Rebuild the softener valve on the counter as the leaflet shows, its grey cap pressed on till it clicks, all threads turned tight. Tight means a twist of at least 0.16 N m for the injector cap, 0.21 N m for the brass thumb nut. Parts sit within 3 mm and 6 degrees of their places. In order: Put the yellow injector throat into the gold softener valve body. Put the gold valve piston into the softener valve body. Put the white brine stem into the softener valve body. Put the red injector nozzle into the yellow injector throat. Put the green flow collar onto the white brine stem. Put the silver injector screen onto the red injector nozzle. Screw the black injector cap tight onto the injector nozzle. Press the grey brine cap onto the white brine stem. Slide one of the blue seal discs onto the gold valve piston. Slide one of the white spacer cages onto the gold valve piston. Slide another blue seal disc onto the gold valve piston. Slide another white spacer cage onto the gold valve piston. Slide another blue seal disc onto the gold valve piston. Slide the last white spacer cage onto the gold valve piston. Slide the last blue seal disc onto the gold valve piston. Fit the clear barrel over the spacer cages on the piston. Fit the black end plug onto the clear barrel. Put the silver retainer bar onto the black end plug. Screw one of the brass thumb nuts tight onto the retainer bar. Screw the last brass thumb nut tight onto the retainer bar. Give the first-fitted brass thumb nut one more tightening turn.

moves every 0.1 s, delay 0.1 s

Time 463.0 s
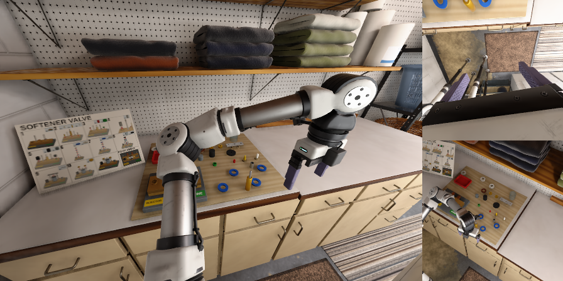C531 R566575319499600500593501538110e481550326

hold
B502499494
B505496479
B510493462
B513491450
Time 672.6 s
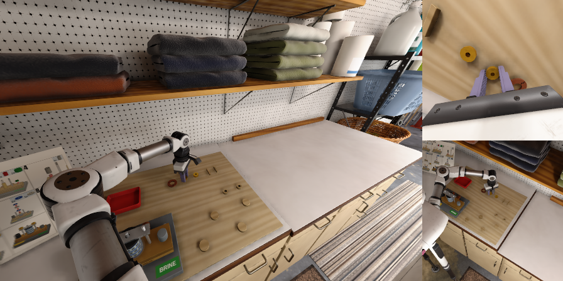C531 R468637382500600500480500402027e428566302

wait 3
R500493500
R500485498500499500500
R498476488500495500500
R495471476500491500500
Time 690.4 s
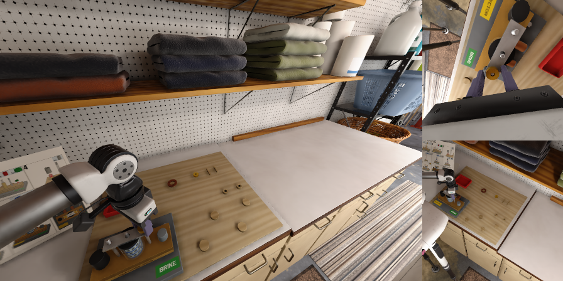C531 R454606303500600498407500537037e412554224

R500500500500444500500e499502500
R500500500500444500500e501499500
R500500500500444501500e501498500
R500500500500444501500e499502501
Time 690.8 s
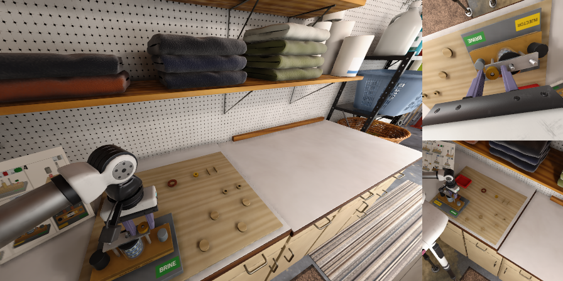C531 R454606303500600498410499456037e413553223

R500500500500444500500e500500500
R500500500500444500500e501497499
R500500500500444500500e500501500
R500500500500444500500e499502500
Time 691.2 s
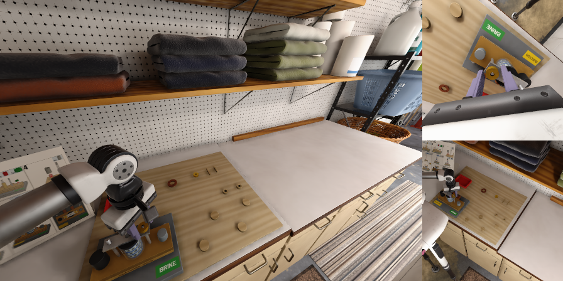C531 R454606303500600499473499404037e413553223

R500500500500444500500e502496499
R500500500500444500500e508485497
R500500500500448500500e505491498
R500500500500467500500
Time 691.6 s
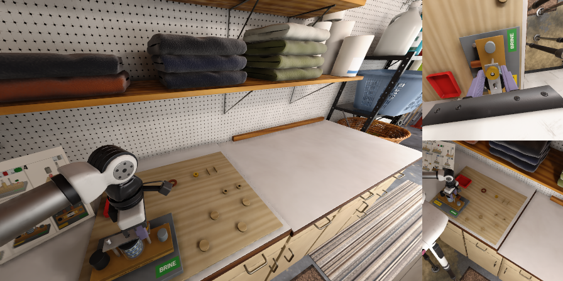C531 R454606303500600499553499415037e414550223

Re499502501
hold
hold
R500500500500500500476
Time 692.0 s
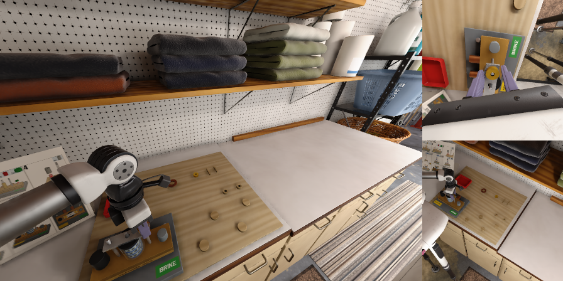C531 R454606303500600499568499427037e414550223

hold
hold
hold
hold
hold
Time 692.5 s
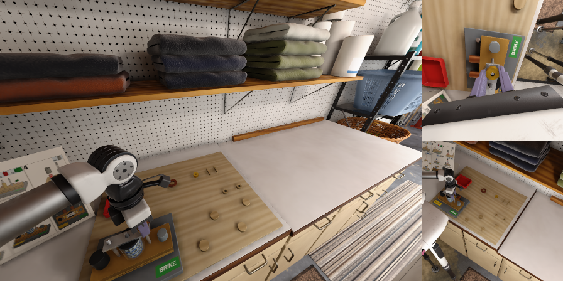C531 R454606303500600499569499427026e414550223

R500500500500504500500
R500500500500522500500
R500500500500541500500
R500500500500550500500e486532511
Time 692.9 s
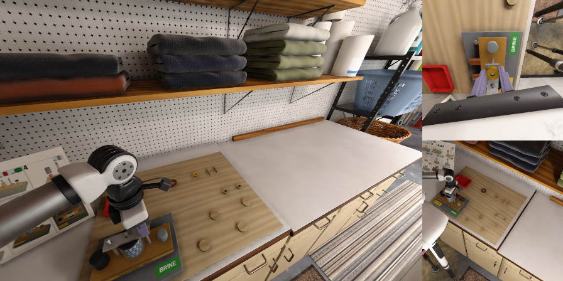C531 R454606303500600499551499414026e413552223

R500500500500552500500
R500500500500552500500e494515506
R500500500500552500500e498505502
R500500500500553500500e499502500
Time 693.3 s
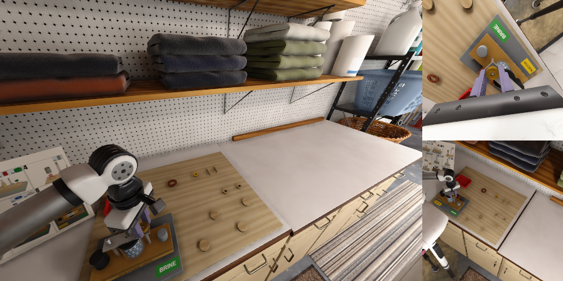C531 R454606303500600499467499406026e408563227

R500500500500553500500e500500499
R500500500500552500500e499502500
R500500499500552499500e500501499
R500500499500552499500e500502501
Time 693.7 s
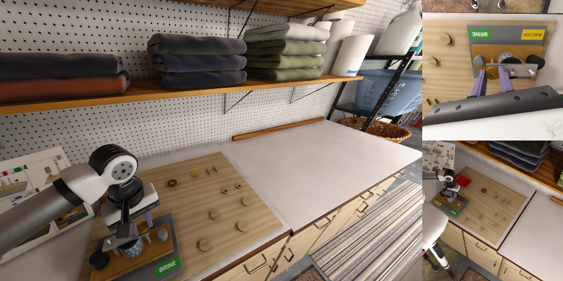C531 R454606303500600499410499457026e408563227

R500500499500552500500e500501500
R500500500500553500500e502494498
R500500500500553500500e500499499
R500500499500552500500e499503500
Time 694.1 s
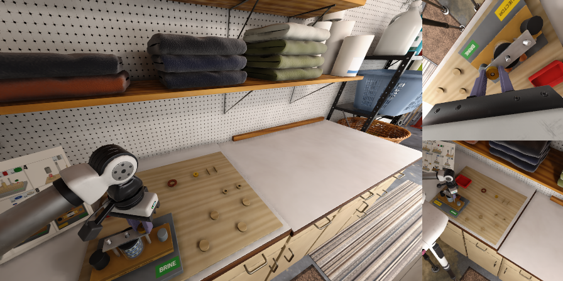C531 R454606303500600499403500524026e409563227

R500500499500552500500e500500499
R500500499500553500500e500501500
R500500500500553500500e500499499
R500500500500552500500e499502501
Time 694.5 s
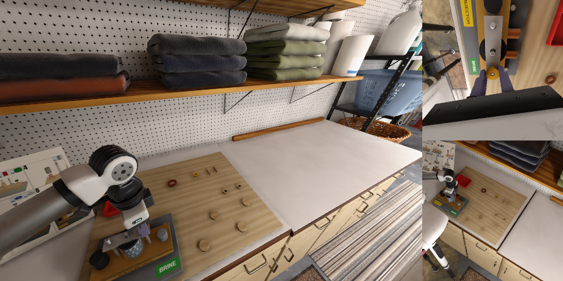C531 R454606303500600499449501586026e408564227

R500500500500552500500e499502501
R500500500500553500500e500500499
R500500500500552500500e501498499
R500500500500552500500e501498499
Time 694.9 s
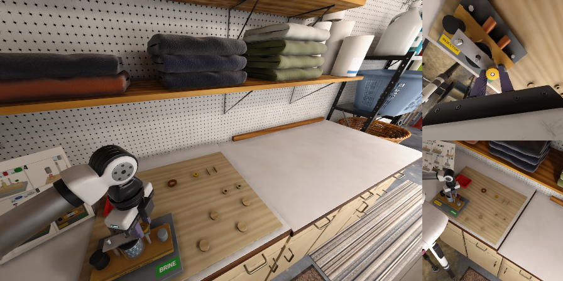C531 R454606303500600499525501597026e408564228

R500500500500552500500e501497499
R500500500500553500500e499502501
R500500500500553500500e500500500
R500500500500552500500e498506502
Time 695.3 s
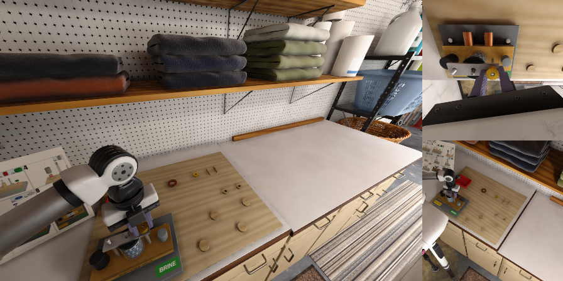C531 R454606303500600499591501542026e408564227

R500500500500552500500
R500500500500553500500
R500501500500549499500e494526512
R500501500500530499500
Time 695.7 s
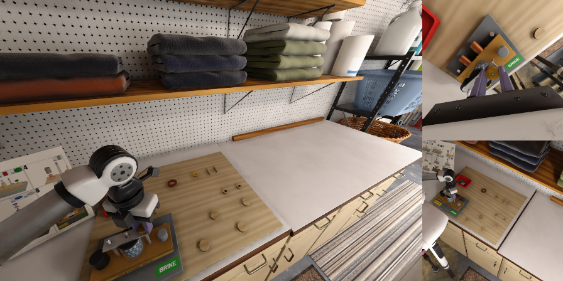C531 R454606303500600499597500476026e406571230

R500501500500511500500
hold
hold
R500500500499499500510
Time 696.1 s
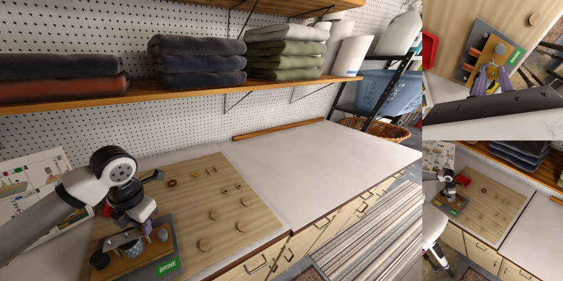C531 R454606303500600499591500459026e405575232

hold
R500500500500500500500
hold
hold
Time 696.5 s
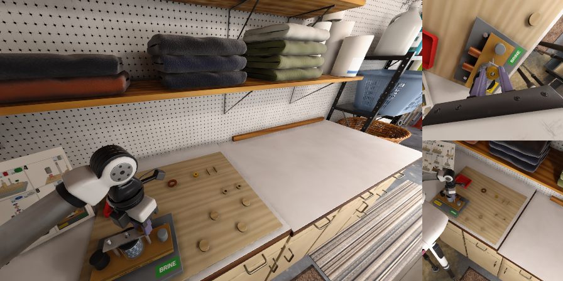C531 R454606303500600499591499459030e405574232

hold
R500500500500496500500
R500500500500477500500
R500500500500456500500
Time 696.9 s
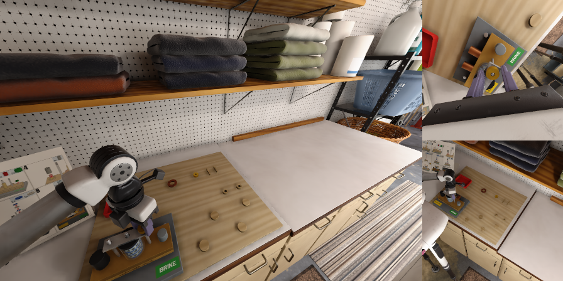C531 R454606303500600499594500465036e405574232

R500500499500446500500e509470486
R500500499500444500500
R500500500500444500500
R500500501500444500500e513467488
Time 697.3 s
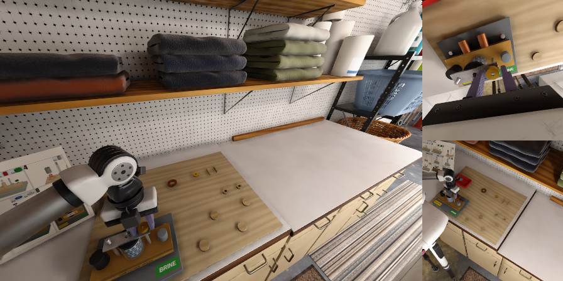C531 R454606303500600499585501552036e410560226

R500500500500444500500e512473491
R500499500500444500500e505490496
R500500500500444500500e500500500
R500500500500444500500e498504501
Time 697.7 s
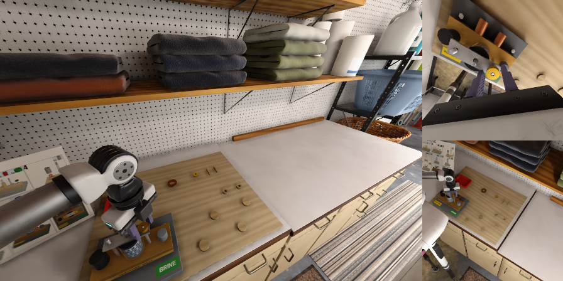C531 R454606303500600499528501596036e413553224

R500500500500444500500e499502500
R500500500500444500500e501499499
R500500500500444500500e500500500
R500500500500444500500e499503501
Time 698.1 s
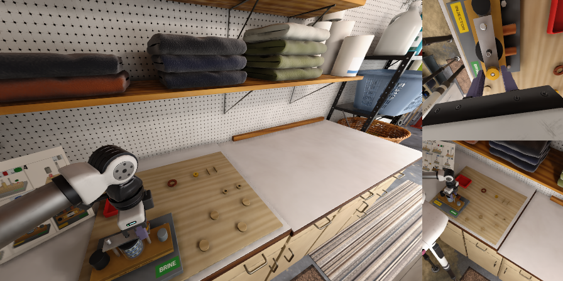C531 R454606303500600499447501585036e413553224

R500500500500444500500e501499501
R500500500500444500500e501499500
R500500500500444500500e499502500
R500500500500444500500e500500500
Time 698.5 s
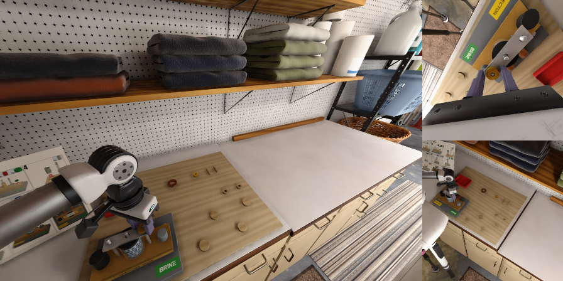C531 R454606303500600499402500518036e413553224

R500500500500444501500e501497500
R500500500500443501500e500500501
R500500500500444500500e499502501
R500500500500444500500e501498499
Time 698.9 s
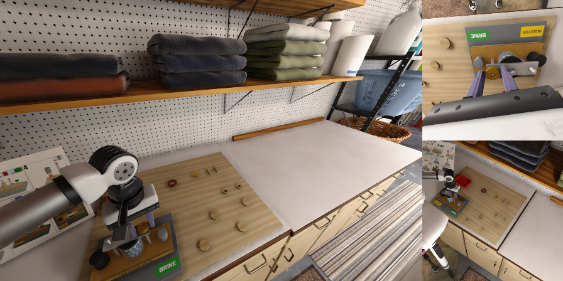C531 R454606303500600499422499438036e412553224

R500500500500444500500e500500500
R501500500500444500500e499502501
R500500500500444500500e501498500
R500500500500444500500e501498499
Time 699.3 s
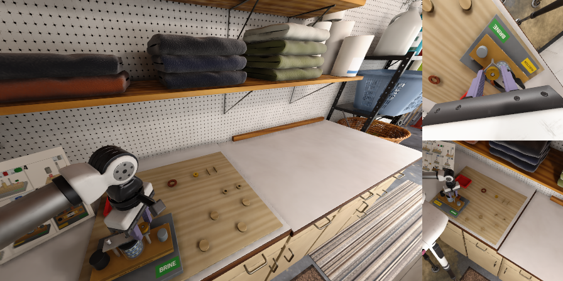C531 R455606303500600499494499400036e412553224

R500500500500444500500e506489497
R500500500500448500500e504492498
R500500500500467500500e500501500
R500500500500488500500
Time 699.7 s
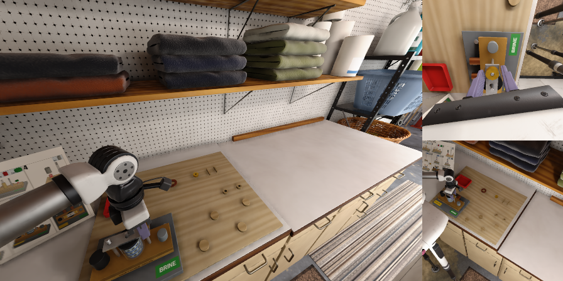C531 R454606303500600499565499424036e414550223

hold
hold
R500500500500500500476
hold
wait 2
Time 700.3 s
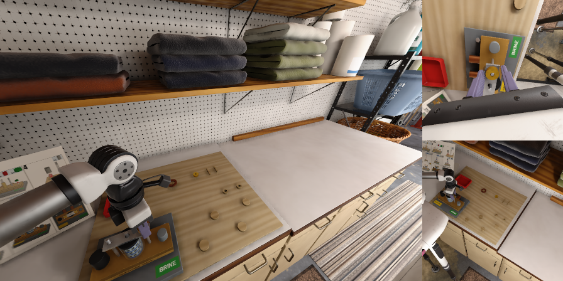C531 R454606303500600499569499428036e414551223

hold
hold
R500500500500504500500
R500500500500522500500
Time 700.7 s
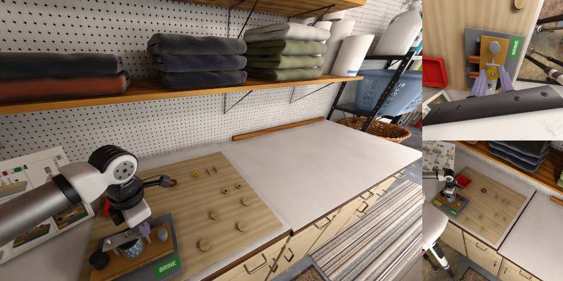C531 R454606303500600499569499428027e414551223

R500500500500541500500e488526509
R500500500500550500500
R500500500500552500500
R501500500500553499500e495513505
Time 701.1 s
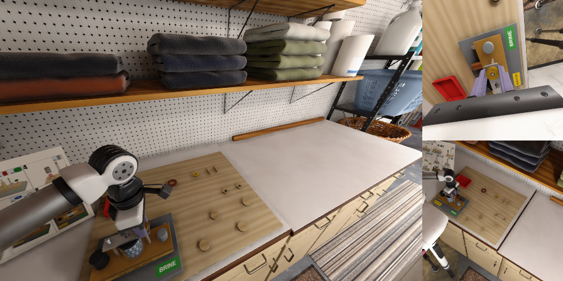C531 R454606303500600499525499403027e410559226

R500500500500553499500e500500500
R500500499500552500500e500501501
R500500499500552500500e500501500
R500500500500553500500e499502501
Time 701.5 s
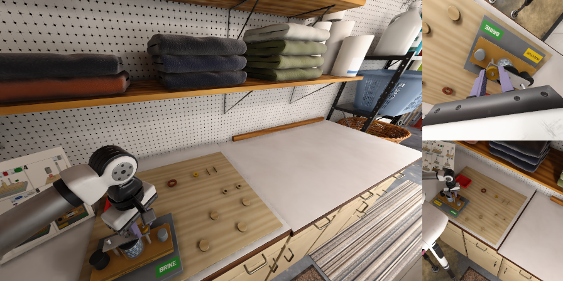C531 R454606303500600499449499414027e408563227

R501500500500553500500e499501501
R500500500500552500500e500500500
R500500500500552500500e499503500
R500500499500553500500e500500498
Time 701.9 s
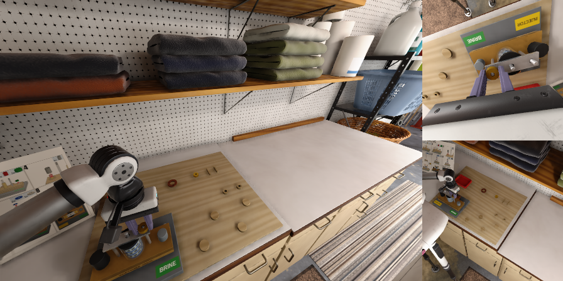C531 R454606303500600499403499476027e408564228

R500500500500553500500e500500501
R501500500500552500500e499501500
R500500500500552499500e502496498
R500500499500553499500e502498500
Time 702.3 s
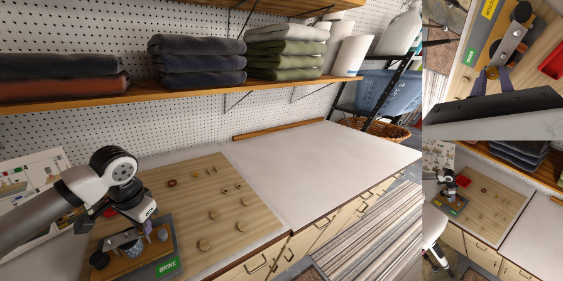C531 R454606303500600499414500552027e408564228

R500500499500553500500e500501500
R500500499500553500500e500500500
R501501500500552500500e499502502
R500501500500552500500e500500500
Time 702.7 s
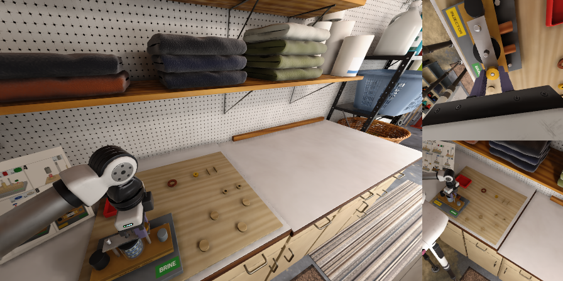C531 R454606303500600499477501597027e408564227

R500501500500553500500e499502499
R500501499500553500500e500502500
R500501500500552500500e500500500
R500501500500552500500e499502501
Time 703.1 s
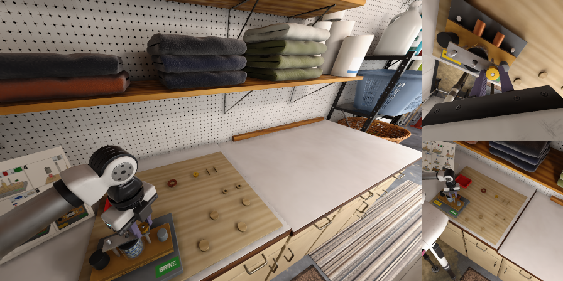C531 R454606303500600499552501585027e408564228

R500501500500553500500e500500500
R500501500500553500500e498507502
R501501499500552499500
R501501499500552499500
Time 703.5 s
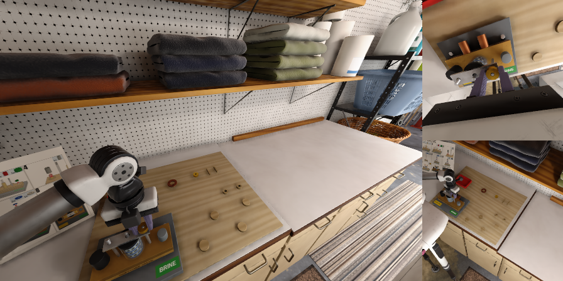C531 R454606303500600499597501523027e408565228

R501501500500549500500e494524512
R501501500500531500500
hold
hold
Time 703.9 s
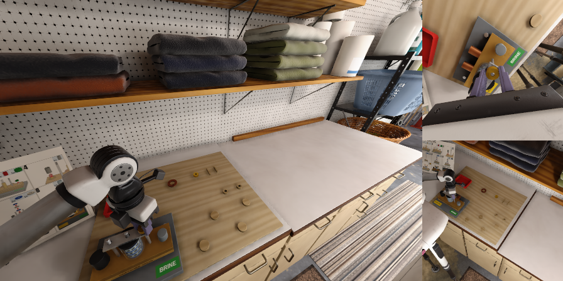C531 R454606303500600499592500460027e405575233

hold
R501501499500500500510
hold
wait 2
R500500500
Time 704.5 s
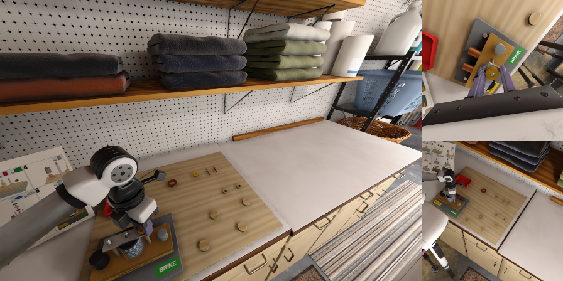C531 R455607303500600499591500458037e405575232

hold
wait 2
R500493500
R500485501500499499513
R501479506500494500500
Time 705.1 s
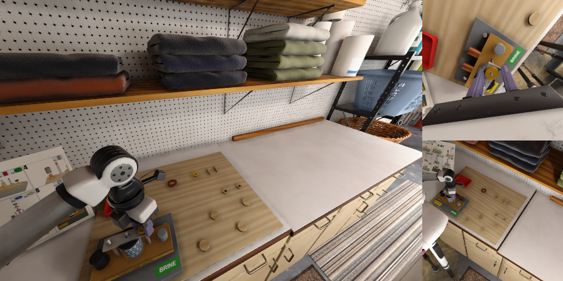C531 R455606303500600499591500458037e405574233

R504477512500487500500
R508487523500477500500
R511501533500467500500e506469526
R512511540500460500500e508469530
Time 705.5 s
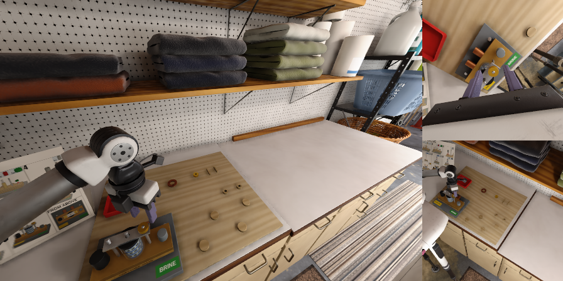C531 R456598309500600499597500477050e406565238

R513515542500457500500e510472534
R514517542500456500500e510478537
R513517542500456500500e507495543
R513518542501456500500e506502542
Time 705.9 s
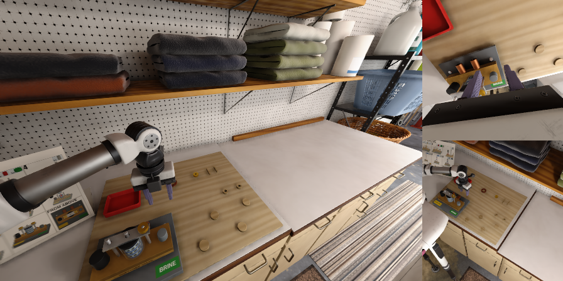C531 R462603326500600498592501538050e411553253

R514519542501457500500e506511544
R514519542501457500500e509509543
R514520542500456500500
R514519542500456500500
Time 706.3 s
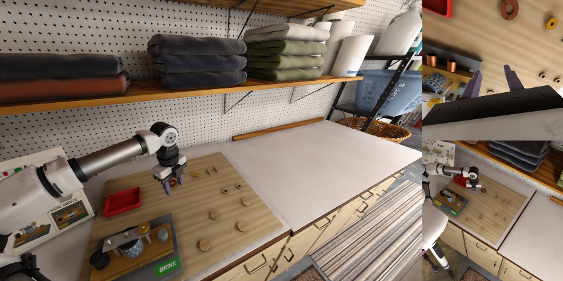C531 R468611344500600499550501586050e414556272

R514519542501456500500e516507538
R514519542501456501500e516516539
R514520542500456500500
R514520542500457500500
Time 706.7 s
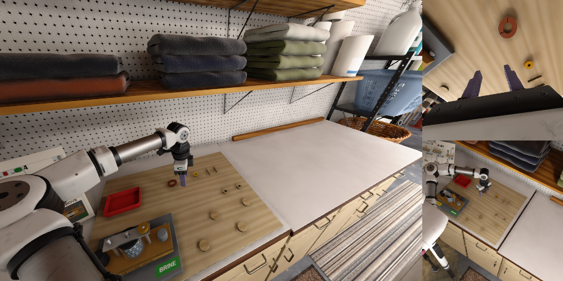C531 R474618362500600499486501599050e421558289

R513519541501457501500
R512519538501460501500
R511518534501465500500
R508514525501475500500
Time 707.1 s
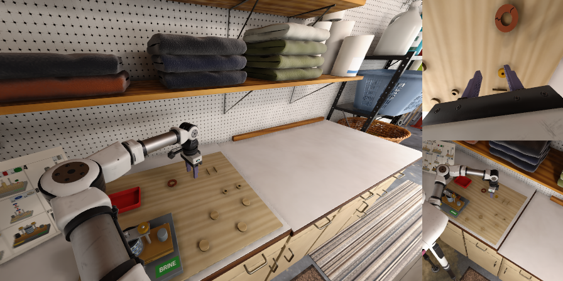C531 R480626380500600499431501572050e432561304

R505509515501484500500
R502505506500492500500
hold
R500501500
